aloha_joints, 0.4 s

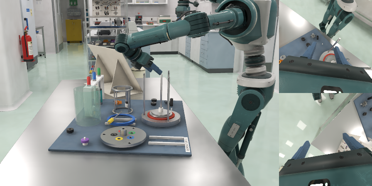R joints 118 30 -97 103 -65 92 -108, 407 -88 378, 0 0 -100, 0 100 0, 110. L joints 76 80 -91 72 -46 106 -125, 333 447 219, -36 -69 -62, -88 47 -1, 60. Torso joints 467. Base. Camera -219 1592 474, 46 -84 -27, -88 -48 0
[1.331, 1.388, -1.590, 1.252, -0.806, 1.855, -2.190, 0.54, 2.053, 0.527, -1.692, 1.804, -1.139, 1.600, -1.883, 1.00, 0.467, 0.000, 0.000, 0.000]

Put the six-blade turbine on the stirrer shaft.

[1.360, 1.031, -1.731, 1.130, -0.984, 1.945, -2.483, 0.54, 2.055, 0.527, -1.690, 1.802, -1.136, 1.602, -1.883, 1.00, 0.466, 0.000, 0.000, 0.000]
